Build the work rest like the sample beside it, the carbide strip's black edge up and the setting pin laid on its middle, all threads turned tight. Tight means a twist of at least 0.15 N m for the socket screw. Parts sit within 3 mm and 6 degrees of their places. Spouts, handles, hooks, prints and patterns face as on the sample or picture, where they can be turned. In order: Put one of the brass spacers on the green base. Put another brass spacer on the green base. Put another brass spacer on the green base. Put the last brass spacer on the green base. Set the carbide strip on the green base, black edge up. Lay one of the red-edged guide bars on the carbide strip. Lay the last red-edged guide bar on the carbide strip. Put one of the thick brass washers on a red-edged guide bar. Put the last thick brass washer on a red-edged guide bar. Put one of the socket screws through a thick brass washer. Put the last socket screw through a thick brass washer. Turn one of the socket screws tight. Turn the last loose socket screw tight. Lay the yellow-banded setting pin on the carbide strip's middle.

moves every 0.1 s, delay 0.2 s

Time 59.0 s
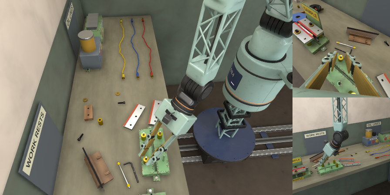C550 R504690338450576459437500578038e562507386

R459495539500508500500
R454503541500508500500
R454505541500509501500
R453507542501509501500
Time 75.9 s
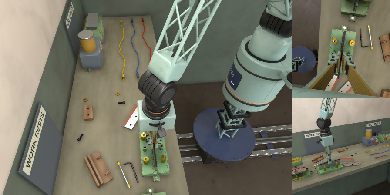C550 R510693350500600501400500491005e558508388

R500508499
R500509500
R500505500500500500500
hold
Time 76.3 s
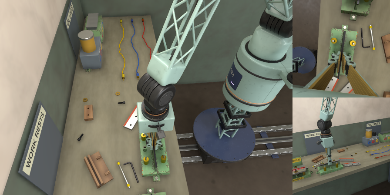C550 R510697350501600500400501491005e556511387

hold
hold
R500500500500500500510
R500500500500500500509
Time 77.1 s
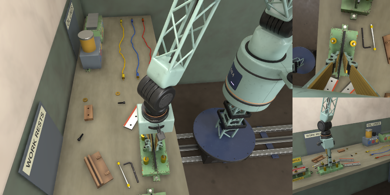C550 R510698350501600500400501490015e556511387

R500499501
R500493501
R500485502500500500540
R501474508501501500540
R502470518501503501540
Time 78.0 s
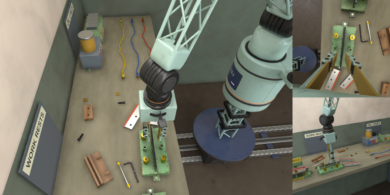C550 R511686361499600502400499496048e561500397

R504502552507508500500
R503503552508509500500
R503506552508509500500
R504511548508508499500
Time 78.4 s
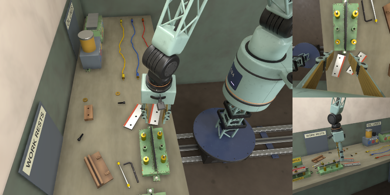C550 R513687383500600509400499508061e559498405

R502521537507506498500
R502530523507504498500
R500528510506502498500
R500520503
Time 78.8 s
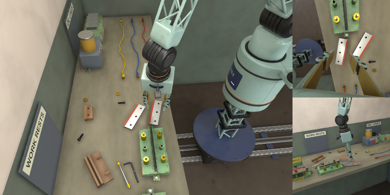C550 R514691399502599516401499517061e554500409

R500509501
R500504499
hold
R500500500
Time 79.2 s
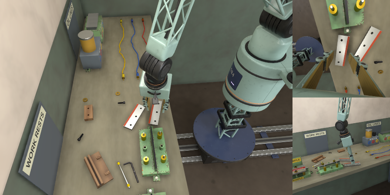C550 R514700402504598521402501519061e548507405

R500501500
R500507501
R500513501
R500515501
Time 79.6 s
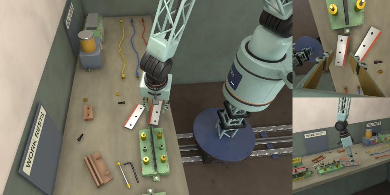C550 R514700402504598521402500519061e548507405

R501512501
R500507500
R500502500
hold
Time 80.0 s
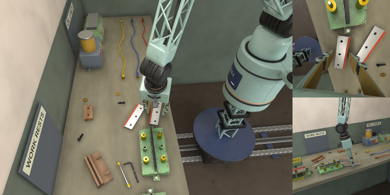C550 R514706402504598521402500519061e545512403

R500500500500500500472
hold
hold
hold
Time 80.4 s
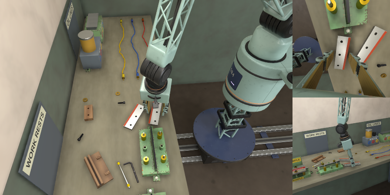C550 R514706402504598521402500519061e545512403

hold
hold
hold
hold
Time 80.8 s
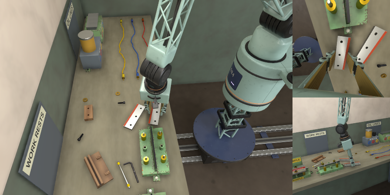C550 R514706402504598521402500519045e545512403

R500491500
R500480500500501501500
R500467498499506502500
R499460495498512503500
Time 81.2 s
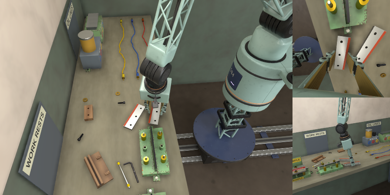C550 R514704402504598521402500519045e545511404

R498465489497519504500
R497474483496525505500
R496484480496527505500
R496488479496527504500
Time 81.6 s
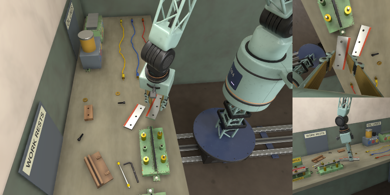C550 R514689398502599516411495545045e556499409

R495492480496527504500
R495494480496527503500
R496494481495528503500
R496494482495528502500
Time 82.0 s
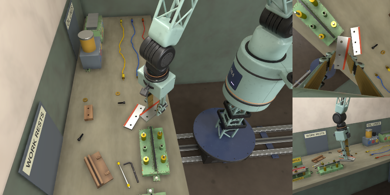C550 R512685389502599510436493577045e558497408

R496494483495527502500
R496495482495527501500
R496495482495528501500
R496495483496528501500
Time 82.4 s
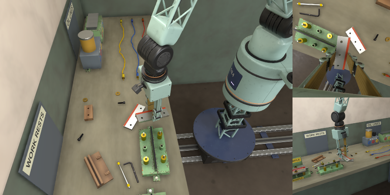C550 R510684382502600504468496595045e559496408

R497495484496527500500
R497494483496527500500
R496494483495528499500
R496494483495528499500
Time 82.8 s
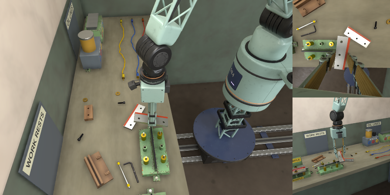C550 R508682374501600498514502599045e560496407

R496495483495527499500
R497495482495527498500
R497495482496527497500
R496494482496527497500
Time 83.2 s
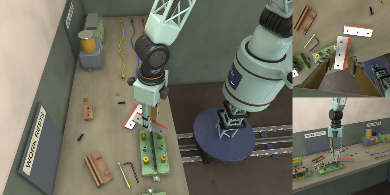C550 R507680367501600491553508584045e560496407

R496494481495527497500
R496495480495528497500
R495496478495528497500
R495499477495527496500
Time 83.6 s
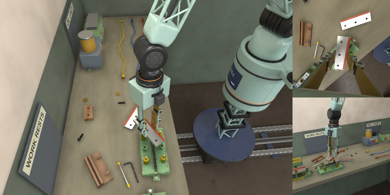C550 R505679359500599484583508555045e560497406

R496506481496525495500
R496514486497522494500
R498516493498517495500
R499512498499511497500
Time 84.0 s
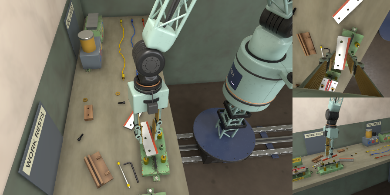C550 R503682350501598480598503520045e557500402

R500505500499505499500
R500500501500502500500
hold
hold
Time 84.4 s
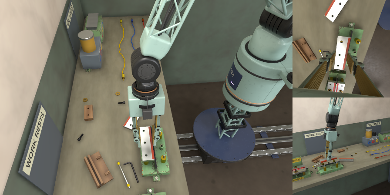C550 R503685350502598479600500510045e555503402

R500502500
R500504500
R500507500
R501508501
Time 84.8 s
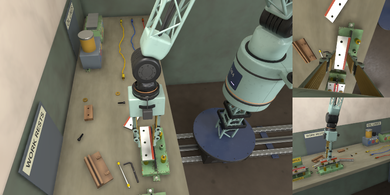C550 R503687350502598479600500510045e554504401

R501510501
R501509501
R501505500
hold
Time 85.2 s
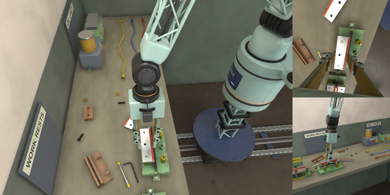C550 R503691350502598479600501510045e552506400

hold
R500500500500500500512
hold
hold
hold
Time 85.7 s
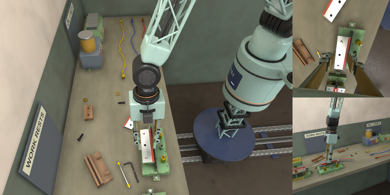C550 R503692350501598479600501510046e552507399

R500498500
R500491501
R499483505500500501540
R495482520500496507540
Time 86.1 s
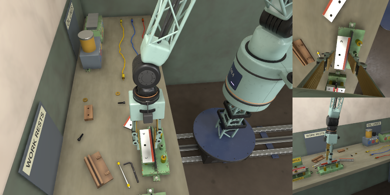C550 R503691350501598479600501510058e552506399

R491487536500492513540
R490495539502489515540
R491501534504488514540
R493505524506490512540
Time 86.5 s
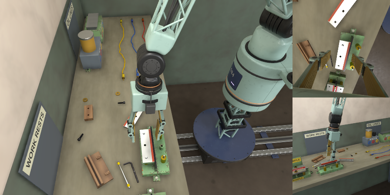C550 R501684360491597478598513517102e557498408

R497505517505494508540
R500504509504497504528
R500505507503498503500
R500504508503498503500
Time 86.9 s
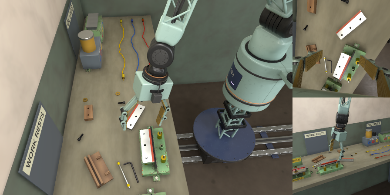C550 R498685369479596482592526531159e559496409

R500503507502498503500
R500503507502498502500
R499503506502497502500
R499502504502497503500
